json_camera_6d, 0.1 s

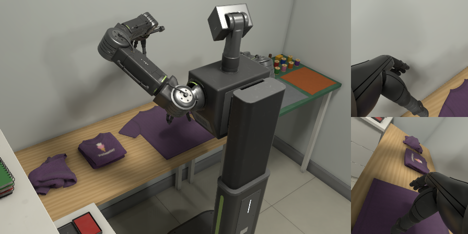R 18 18 1746, -2 85 53, -97 11 -21, 81, tips 13 -10 103, 18 89 104, 3 90 105, -11 90 102, -24 88 86. L -169 -305 1734, -3 81 59, 59 49 -64, 81, tips 13 10 103, 18 -89 104, 3 -90 105, -11 -90 102, -24 -88 86. Base. Camera 1181, 3 -81 -59
{"right": {"position": [0.018, 0.018, 1.746], "rotation": [0.240, 0.516, -0.822, -0.971, 0.111, -0.214], "gripper": 0.081, "thumb": [0.013, -0.010, 0.103], "index": [0.018, 0.089, 0.104], "middle": [0.003, 0.090, 0.105], "ring": [-0.011, 0.090, 0.102], "little": [-0.024, 0.088, 0.086]}, "left": {"position": [-0.169, -0.305, 1.734], "rotation": [0.809, -0.323, 0.490, 0.586, 0.493, -0.643], "gripper": 0.081, "thumb": [0.013, 0.010, 0.103], "index": [0.018, -0.089, 0.104], "middle": [0.003, -0.090, 0.105], "ring": [-0.011, -0.090, 0.102], "little": [-0.024, -0.088, 0.086]}, "base": [0.000, 0.000, 0.000]}

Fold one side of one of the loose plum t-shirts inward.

{"right": {"position": [0.016, 0.037, 1.726], "rotation": [0.357, 0.557, -0.750, -0.934, 0.186, -0.306], "gripper": 0.081, "thumb": [0.013, -0.010, 0.103], "index": [0.018, 0.089, 0.104], "middle": [0.003, 0.090, 0.105], "ring": [-0.011, 0.090, 0.102], "little": [-0.024, 0.088, 0.086]}, "left": {"position": [-0.169, -0.305, 1.734], "rotation": [0.809, -0.323, 0.491, 0.586, 0.493, -0.643], "gripper": 0.081, "thumb": [0.013, 0.010, 0.103], "index": [0.018, -0.089, 0.104], "middle": [0.003, -0.090, 0.105], "ring": [-0.011, -0.090, 0.102], "little": [-0.024, -0.088, 0.086]}, "base": [0.000, 0.000, 0.000]}
